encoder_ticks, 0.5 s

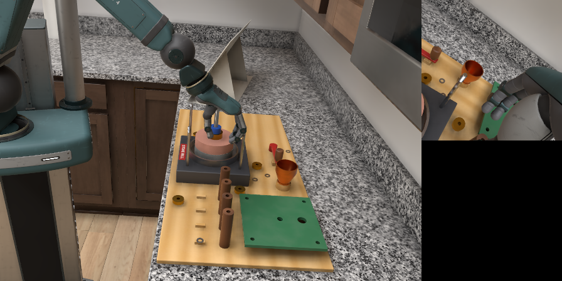R joints -70 14 115 14 8, 222 506 1097, -8 3 -100, 45 89 -1, 38, tips 16 20 125, 24 72 126, 6 73 126. Torso joints 700. Base. Camera 1015 178 1556, -82 31 -49, 31 95 8
1251,2213,3360,2203,2143,38,16,20,125,24,72,126,6,73,126,700,0,0,2048

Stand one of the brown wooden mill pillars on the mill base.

1285,2262,3375,2132,2051,28,16,25,124,24,69,125,6,70,125,700,0,0,2048
